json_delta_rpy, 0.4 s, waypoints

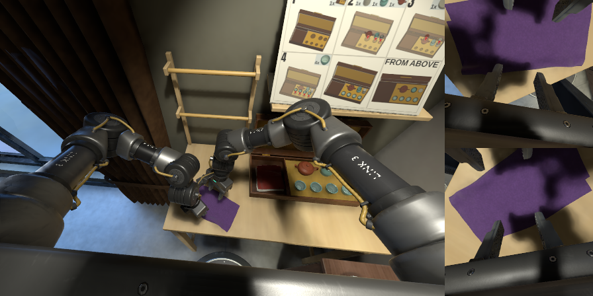R 419 58 73, -16 15 -98, 65 76 1, 50. L 348 119 75, 12 -9 -99, -66 -76 -1, 50. Base. Head 5 52. Camera 126 6 758, 62 5 -78, 8 -100 0

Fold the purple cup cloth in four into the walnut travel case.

{"right": {"position": {"x": 6.0, "y": 9.9, "z": 0.7}, "rotation": {"roll": 0.1, "pitch": 0.0, "yaw": 14.5}}, "left": {"position": {"x": -4.9, "y": -10.5, "z": 0.7}, "rotation": {"roll": -0.5, "pitch": 0.1, "yaw": 14.5}}, "base": {"forward": 0.1, "left": 0.0, "turn_left": 0.0}, "head": {"pan": -0.1, "tilt": -0.1}}
